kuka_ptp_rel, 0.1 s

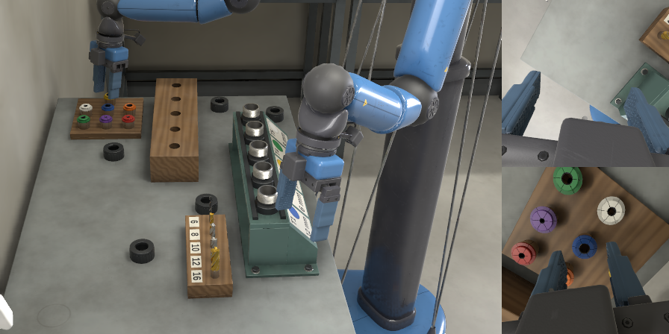R joints 35 23 65 8 -82 -57, 516 -485 88, 16 6 -98, 35 -94 0, 46. L joints 20 10 110 0 -110 -21, 487 365 242, 17 6 -98, 0 -100 -6, 94. Torso joints 837. Base. Camera 1051 1127 947, -44 -72 -54, -87 50 4

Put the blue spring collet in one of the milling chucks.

R: PTP_REL {A1 0.04, A2 0.15, A3 -0.28, A4 0.10, A5 0.00, A6 -0.03}
L: PTP_REL {A1 -0.06, A2 0.00, A3 0.01, A4 -0.03, A5 -0.01, A6 0.04}
